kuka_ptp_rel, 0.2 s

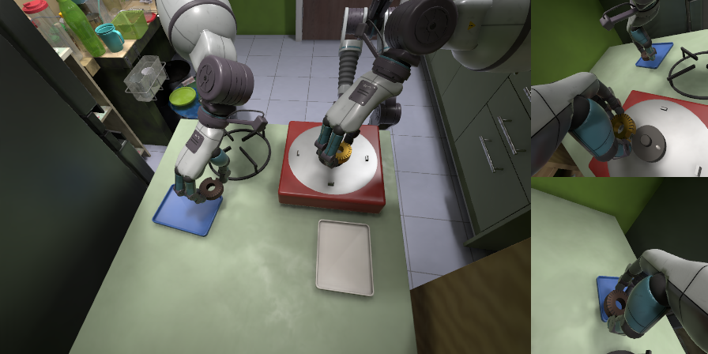R joints -27 122 49 96 -117 65 -93, 833 -482 87, 0 -1 -100, 75 -66 1, 49, tips 21 24 153, 31 93 155, 6 93 154. L joints 125 19 -86 101 62 -66 48, 741 -190 149, 3 -2 -100, -78 63 -4, 48, tips 20 -23 153, 31 -92 155, 5 -91 154. Torso joints 292. Camera 1120 -258 602, -53 -16 -84, -15 98 -9

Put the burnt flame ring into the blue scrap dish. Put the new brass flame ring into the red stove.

R: PTP_REL {A1 -1.67, A2 0.11, A3 -0.54, A4 -5.33, A5 1.02, A6 -3.89, A7 -3.65}
R: GRIP(34.4)
L: PTP_REL {A1 -0.21, A2 -0.06, A3 -0.52, A4 3.55, A5 -2.61, A6 -2.16, A7 5.51}
L: GRIP(33.2)
SET_torso({t1 -1.0})
